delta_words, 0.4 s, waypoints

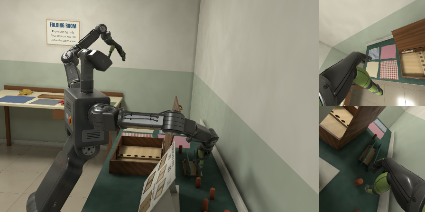R 261 632 1383, 0 100 1, -2 -1 100, 45, tips 15 16 124, 24 77 125, 6 77 125, -10 41 66, -21 39 59. L -292 141 1942, 0 100 0, -88 0 -48, 96, tips 15 12 123, 21 -106 124, 4 -106 125, -13 -107 122, -28 -104 102. Base. Camera 777, 1 23 97, 100 -6 0

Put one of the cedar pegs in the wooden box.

R left 2 down 28 tipaway 0 open 1t500501500i500501500m500500500r500500500l500500500 L right 0 tipaway 0 B500500500
